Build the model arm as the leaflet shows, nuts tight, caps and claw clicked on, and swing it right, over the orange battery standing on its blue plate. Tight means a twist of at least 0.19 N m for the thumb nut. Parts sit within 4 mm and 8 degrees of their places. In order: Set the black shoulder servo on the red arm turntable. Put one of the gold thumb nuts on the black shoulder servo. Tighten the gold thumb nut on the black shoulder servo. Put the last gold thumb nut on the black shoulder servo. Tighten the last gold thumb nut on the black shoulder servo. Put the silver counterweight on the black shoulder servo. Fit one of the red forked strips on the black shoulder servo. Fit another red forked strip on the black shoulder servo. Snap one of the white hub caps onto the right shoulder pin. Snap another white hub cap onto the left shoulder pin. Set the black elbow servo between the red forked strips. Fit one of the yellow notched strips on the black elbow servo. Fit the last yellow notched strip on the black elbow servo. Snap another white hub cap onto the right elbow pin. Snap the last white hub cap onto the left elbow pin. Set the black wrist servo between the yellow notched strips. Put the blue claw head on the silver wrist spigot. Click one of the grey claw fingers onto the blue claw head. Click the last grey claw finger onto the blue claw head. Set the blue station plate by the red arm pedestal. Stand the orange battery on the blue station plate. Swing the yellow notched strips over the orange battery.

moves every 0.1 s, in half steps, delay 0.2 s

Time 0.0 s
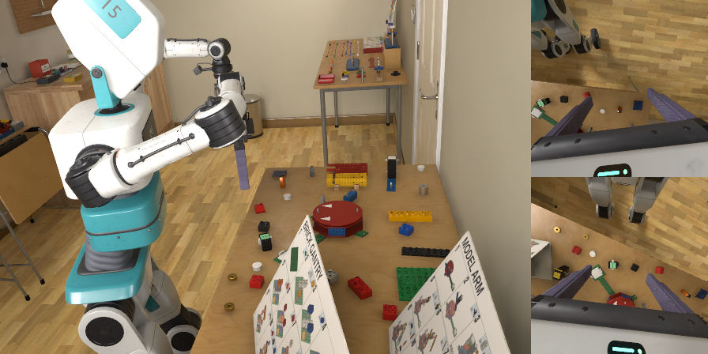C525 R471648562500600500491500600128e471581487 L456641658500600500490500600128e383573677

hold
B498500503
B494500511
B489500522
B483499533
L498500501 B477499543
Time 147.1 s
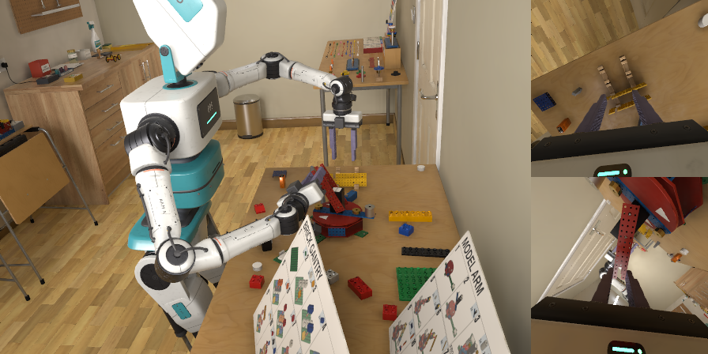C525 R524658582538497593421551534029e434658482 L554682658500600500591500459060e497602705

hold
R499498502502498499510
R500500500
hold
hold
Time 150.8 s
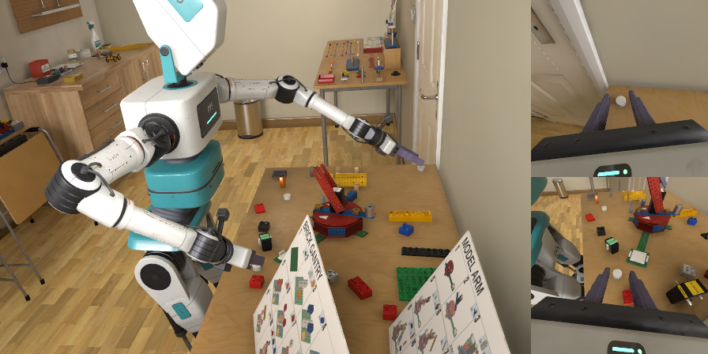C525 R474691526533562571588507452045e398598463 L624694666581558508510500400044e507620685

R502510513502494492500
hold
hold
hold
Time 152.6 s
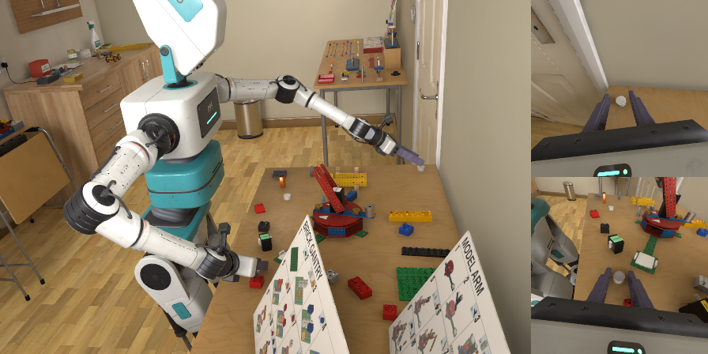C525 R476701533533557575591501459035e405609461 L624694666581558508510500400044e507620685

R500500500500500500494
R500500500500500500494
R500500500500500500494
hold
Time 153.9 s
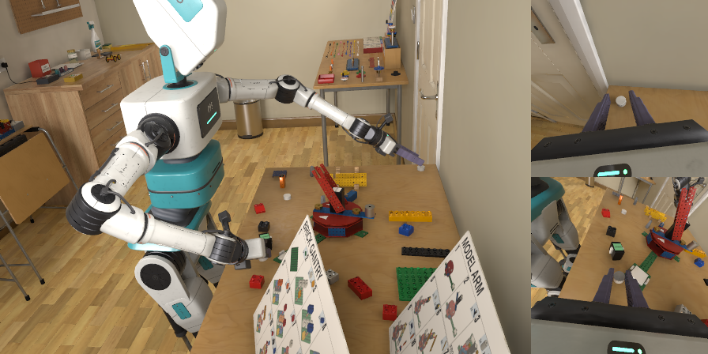C525 R481695537528560575596475485026e407610461 L624694666581558508510500400044e507620685

R540480527469448451500
R540482527466448452500
R541486525466448452500
R542488525466448452500e555520506
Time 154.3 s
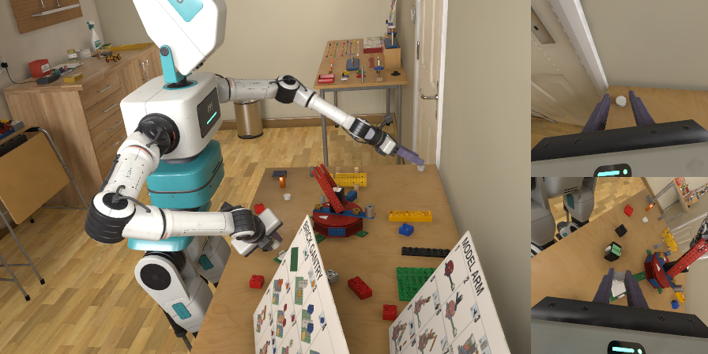C525 R489690543522568570576443531026e414616460 L624694666581558508510500400044e507620685

R542490527466448452500
R544492528465450452500
R544492526464450454500
R544490526464450454500
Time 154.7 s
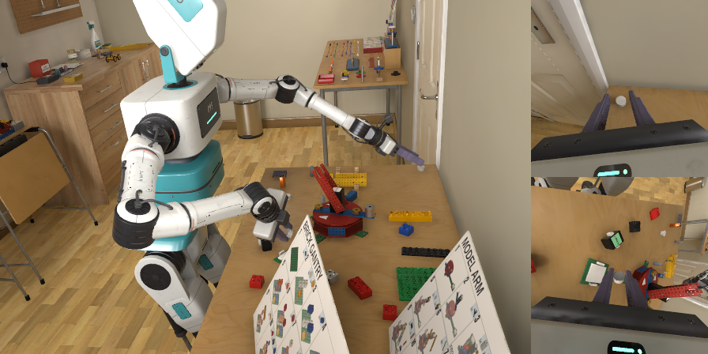C525 R499687548523577559532437571026e426621462 L624694666581558508510500400044e507620685

R544488528464450454500
R544488528464450454500
R544488528464450454500
R545486530464450454500
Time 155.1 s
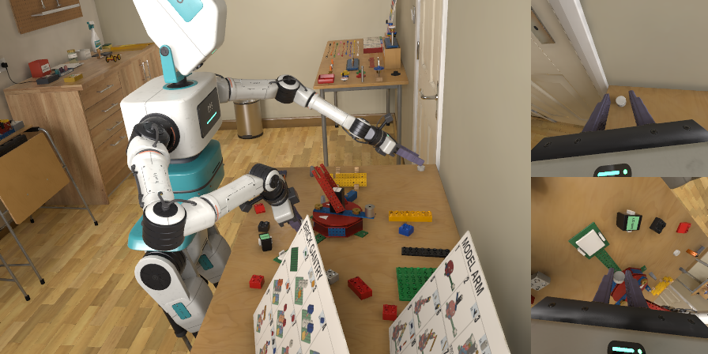C525 R509685554531583547480458588026e439625466 L624694666581558508510500400044e507620685

R545484530464450454500
R545484530464450454500
R545484530464452454500
R541484529467454457500e534492519
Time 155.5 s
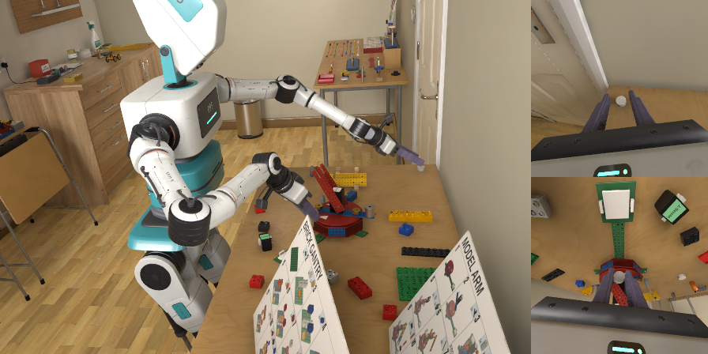C525 R519682561544582538437498578026e451627471 L624694666581558508510500400044e507620685

R537484528470458460500e534468512
R530488524476466468500e532460512
R521492521485478481500e528466513 L500500500
R512496514493490489500e520476510
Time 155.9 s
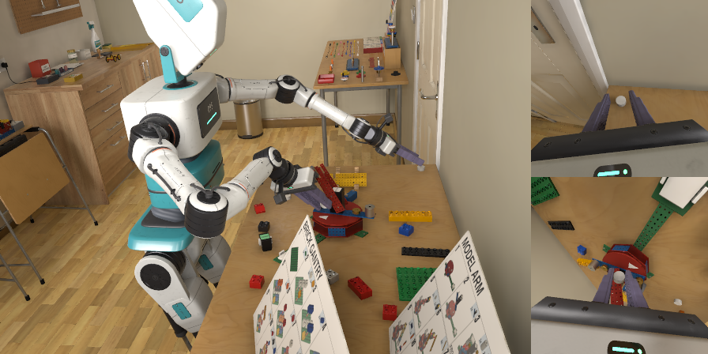C525 R529678567557574535421539547026e459624475 L624694666581558508510500400044e507620685

R504498507e509490505
R499500502500500500500e502498501
hold
hold
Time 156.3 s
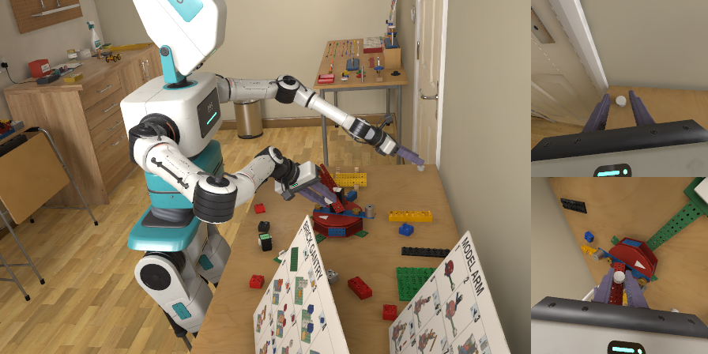C525 R532677571561571536421550535026e463619477 L624694666581558508510500400044e507620685

hold
R502500499498500501500
R504500501e508486502
R503500505e511482505
R503500509e513482506
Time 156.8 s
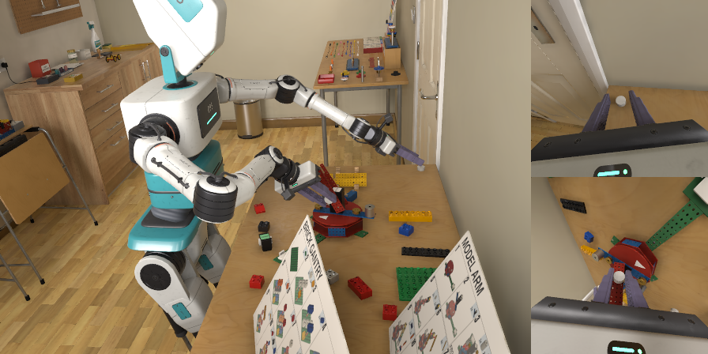C525 R532677570560571535421550534026e464619477 L624694666581558508510500400044e507620685

R503500509e512488508
R503500509e511486505
R503500509e512488510 Le503494497
R505500510e512490510
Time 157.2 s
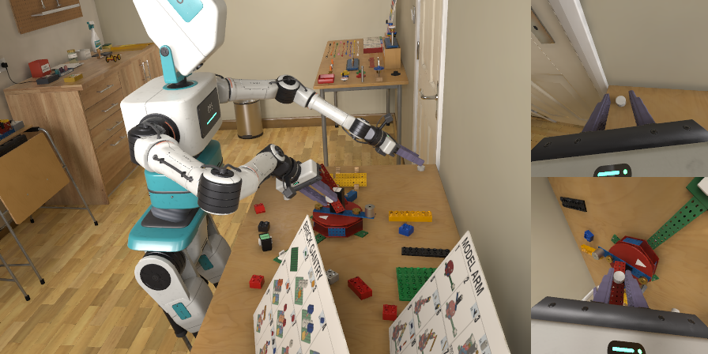C525 R533677572560572535421550534026e466615479 L624694666581558508510500400044e507620685

R505500510e512490510
R506498514e514484510
R507500519e514488510
R508500521e513494512
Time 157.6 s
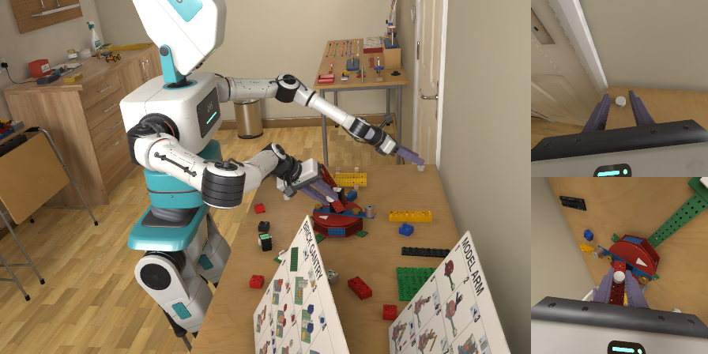C525 R533677573560572534421550535026e469612481 L624694665582557508510500400044e508619684

R510500524e513498512
R501502502500500500500
R501500502502498499500
hold
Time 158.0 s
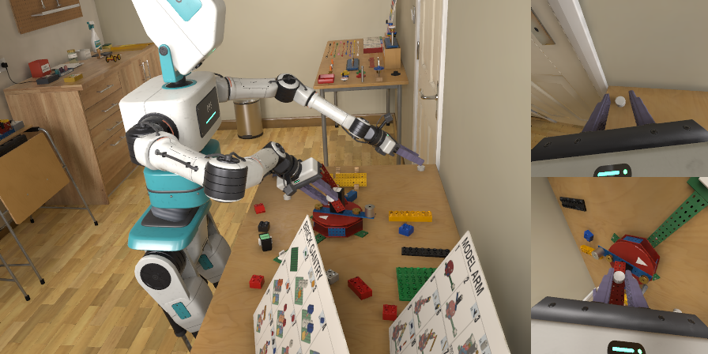C525 R533677573560573533421550535026e471610482 L624694665582557508510500400044e508619684

L500498500
R501500502 L501500498
hold
R501500502 L501500498
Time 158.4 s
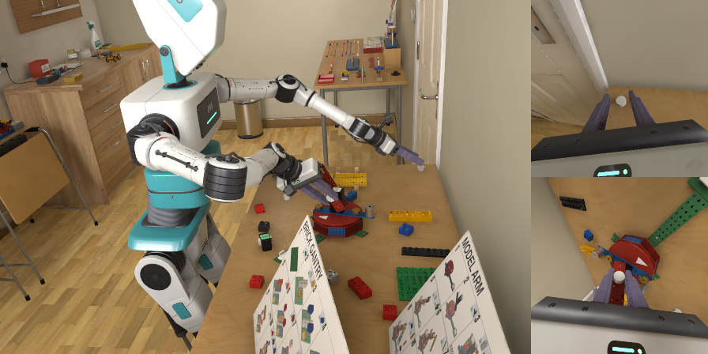C525 R533677574560572534421550535026e470610482 L624694666581557508510500400044e508619684

R499500502502498499500
R500500500
R499500496
R498500493
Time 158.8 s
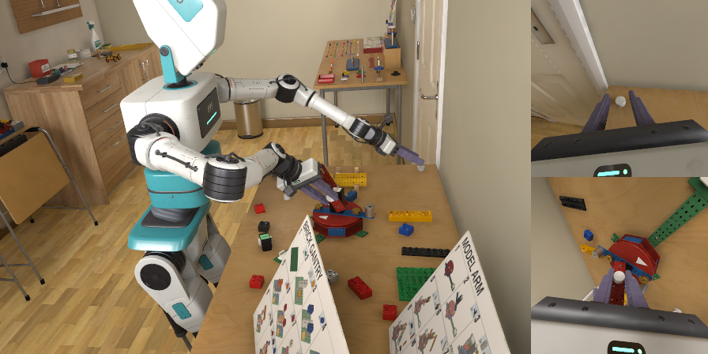C525 R533677574560572534421550535026e469610481 L624694665581558508510500400044e508619684

R496500493
hold
hold
R497500495
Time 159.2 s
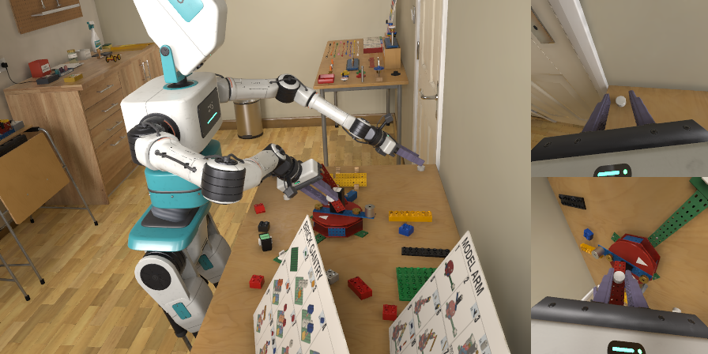C525 R533677574560571535421550535026e469610481 L624694666581558508510500400044e508619684

R499500498498500499510
R498500499
R500500500
L499500504
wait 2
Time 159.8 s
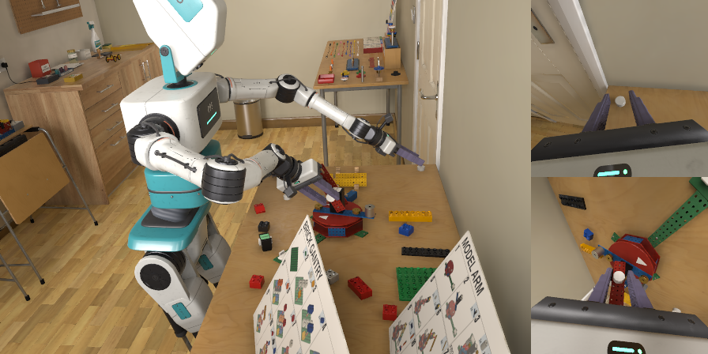C525 R533677574560572535421550534036e469610481 L624694665581558508510500400044e508619684

L501500498
hold
R499500502
L502502501
R500500500 L506514500
L513528500
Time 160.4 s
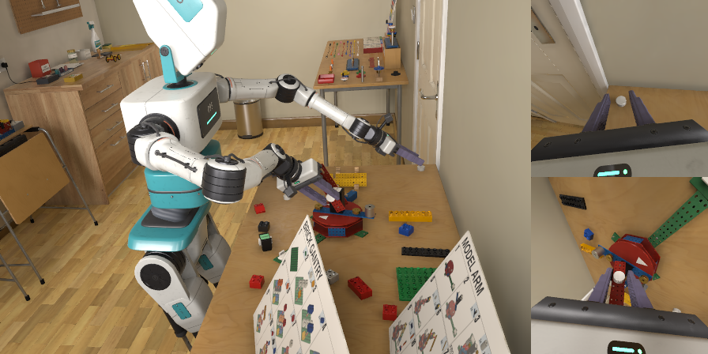C525 R533677574561572535421550534036e469610481 L624694666581558508510500400044e508619684

L515530498
L513526500
L508514500
hold
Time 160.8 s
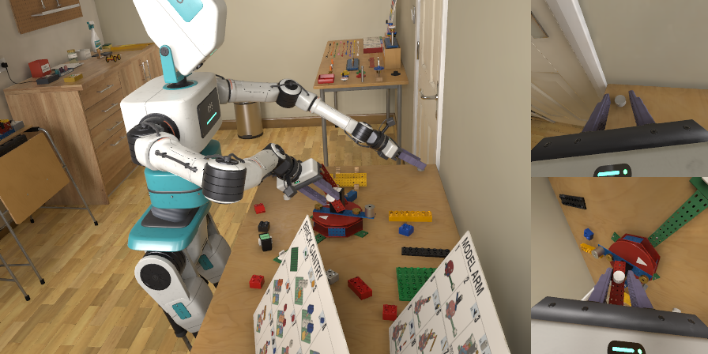C525 R533677574560572535421550534036e469610481 L626699666581558508510500400044e509623679

hold
L499500502
L499500502500500500494
hold
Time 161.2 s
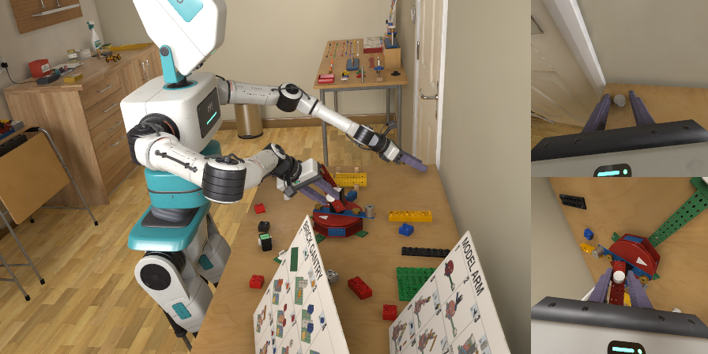C525 R533677574561572535421550534036e469610481 L627701666581558508510500400044e509625677

hold
hold
hold
L500500500500500500494
hold
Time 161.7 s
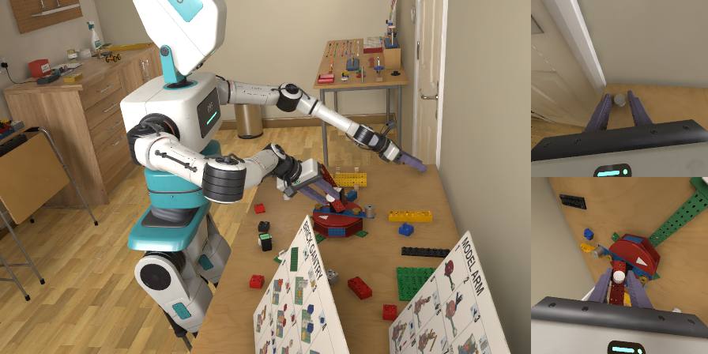C525 R533677574561572535421550534036e469610481 L627701666581558508510500400038e509625677

L500500500500500500494
hold
L500500500500500500494
hold
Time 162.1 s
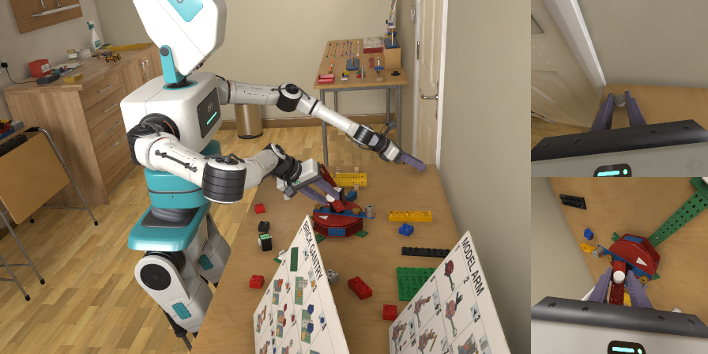C525 R533677574561572535421550534036e469610481 L627701666581558508510500400026e509625677

L500500500500500500494
R498498499 L500496500
R489486495 L500484500499498502500
R479474485500504500500 L495468496496494507500
R478472477501518504500 L475460486492488520500
